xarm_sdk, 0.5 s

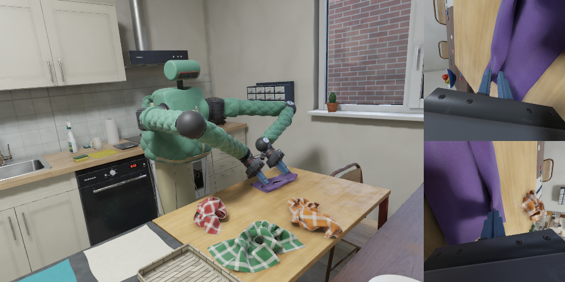R 633 102 159, 77 0 -64, 64 0 77, 2. L 633 271 169, 76 0 -64, -64 1 -76, 15. Base. Camera 1498 -898 707, -77 60 -23, 63 78 -8
right.set_servo_cartesian([632.7, 101.6, 159.0, 130.1, -0.1, 90.1])
right.set_gripper_position(13)
left.set_servo_cartesian([633.1, 270.6, 169.4, -130.1, 0.4, -90.1])
left.set_gripper_position(115)
base.move(0.0, 0.0, 0.0)

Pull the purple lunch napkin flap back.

right.set_servo_cartesian([632.8, 101.5, 159.0, 130.0, -0.1, 90.1])
right.set_gripper_position(2)
left.set_servo_cartesian([616.3, 272.6, 184.5, -138.3, 0.2, -89.7])
left.set_gripper_position(192)
